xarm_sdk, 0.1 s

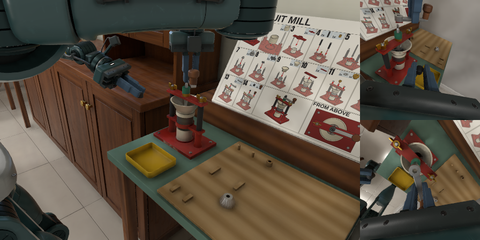R 478 -161 235, -3 -5 -100, 80 -61 0, 13. L 391 -42 183, 29 -86 -42, -95 -32 1, 17. Base. Camera -46 -604 466, 66 59 -47, 68 -73 3
right.set_servo_cartesian([477.7, -161.4, 235.1, 179.8, 3.2, 52.7])
right.set_gripper_position(98)
left.set_servo_cartesian([390.7, -42.2, 183.0, 179.2, -65.1, -70.8])
left.set_gripper_position(130)
base.move(0.0, 0.0, 0.0)

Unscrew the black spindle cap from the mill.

right.set_servo_cartesian([466.0, -186.0, 242.8, 179.8, 3.3, 56.3])
right.set_gripper_position(1)
left.set_servo_cartesian([386.2, -39.2, 178.7, 179.1, -64.9, -70.7])
left.set_gripper_position(2)
base.move(-0.1, -0.2, 0.0)
